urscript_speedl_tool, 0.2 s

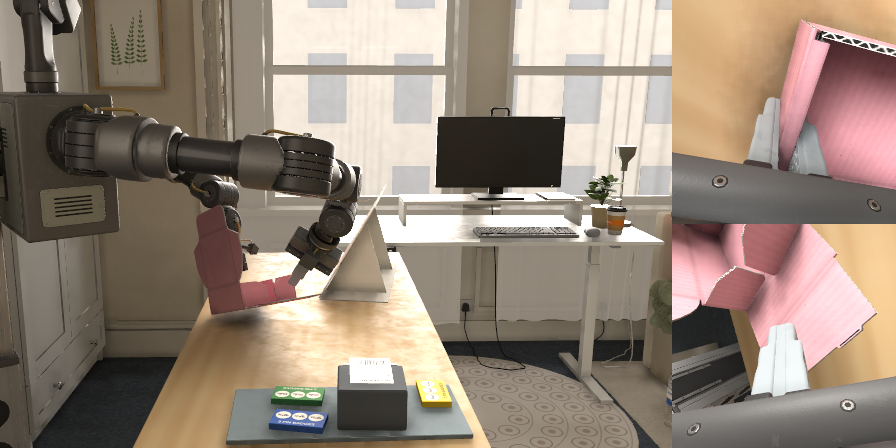R -91 441 1507, -47 79 40, 86 52 -2, 0. L -260 575 1760, 18 94 -29, 51 -34 -79, 9. Base. Camera 603, 0 20 98, 100 0 0

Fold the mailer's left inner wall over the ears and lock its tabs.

speedl(in_tool([-0.031, 0.054, -0.082, -0.14, 0.25, 0.95]), a=5) # right
rq_move(255) # right
speedl(in_tool([0.000, 0.000, 0.000, 0.00, 0.00, 0.00]), a=5) # left
rq_move(255) # left
set_base([0.000, 0.000, 0.00])
